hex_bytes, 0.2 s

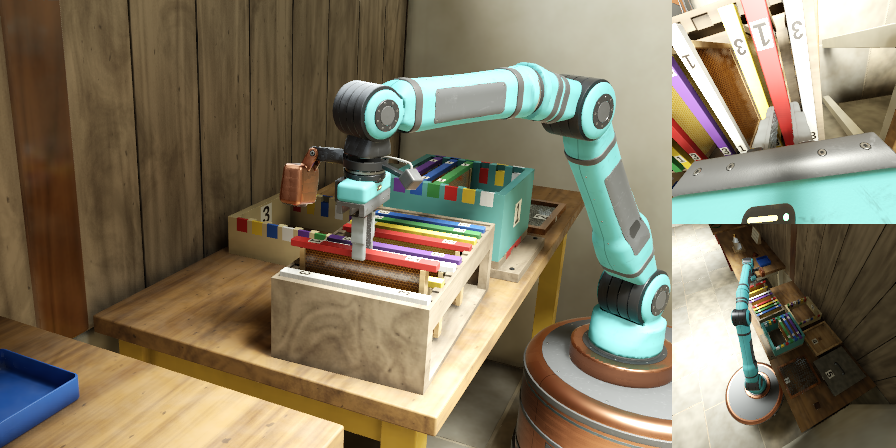R 54 411 1092, 0 100 0, -41 0 -91, 19. Camera 609, 1 32 95, 100 -3 0

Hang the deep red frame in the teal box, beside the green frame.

7FA7FF5A2800800800FF1
